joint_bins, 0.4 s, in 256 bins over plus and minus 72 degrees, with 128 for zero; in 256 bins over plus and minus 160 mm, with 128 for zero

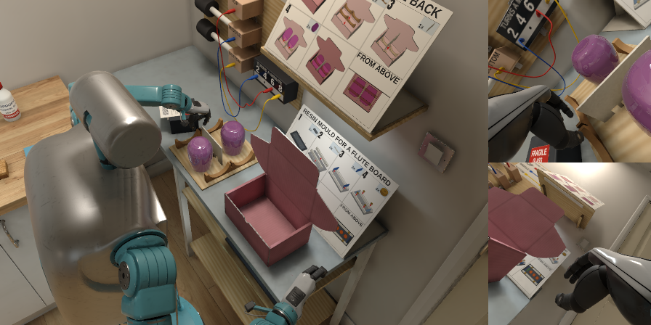R joints -19 48 3 121 11 -1 33, 465 -299 136, 72 27 -64, 61 22 77, 32, tips 15 23 124, 21 70 125, 4 70 125. L joints -2 68 -3 117 35 -64 41, 437 453 73, -2 13 -99, -98 -18 0, 19, tips 15 -23 125, 15 -70 126, 6 -44 74. Torso joints 307. Base. Camera 43 -693 1204, 31 59 -74, 90 -44 2

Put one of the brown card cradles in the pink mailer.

128 128 128 128 128 128 128 86 128 128 128 128 128 128 128 128 128 129 124 124 125 123 131 127 50 128 128 128 128 128 128 128 128 128 128 128 128 128
